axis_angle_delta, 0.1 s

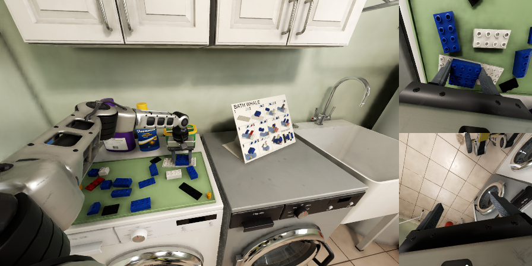R 278 -292 1087, 0 0 -100, 0 100 0, 110. L 506 440 887, 0 0 -100, -61 79 0, 62. Base. Head 36 29. Camera 114 53 1332, 71 52 -48, 59 -81 0

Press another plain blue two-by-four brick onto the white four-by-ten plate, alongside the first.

right position: 0.0 0.0 0.0
left position: 0.0 0.0 -0.9; gripper: 5.2
base: 0.0 0.0 0.0
head: -0.1 0.0
